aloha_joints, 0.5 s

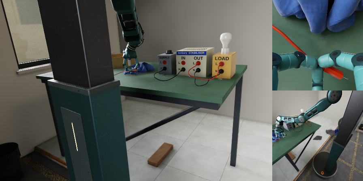R joints -36 48 44 37 -72 113, 508 393 36, 0 2 -100, 12 -99 -2, 3, tips 0 -9 134, 9 5 138, -9 5 138. Torso joints 745. Base. Camera -435 -523 305, 70 65 -30, 66 -74 -8
[-0.629, 0.835, 0.760, 0.647, -1.260, 1.980, 0.02, 0.000, -0.009, 0.134, 0.009, 0.005, 0.138, -0.009, 0.005, 0.138, 0.745, 0.000, 0.000, 0.000]

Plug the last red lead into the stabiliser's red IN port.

[-0.629, 0.836, 0.761, 0.647, -1.262, 1.981, 0.00, 0.000, -0.009, 0.134, 0.003, 0.001, 0.133, -0.003, 0.001, 0.133, 0.792, 0.000, 0.000, 0.000]
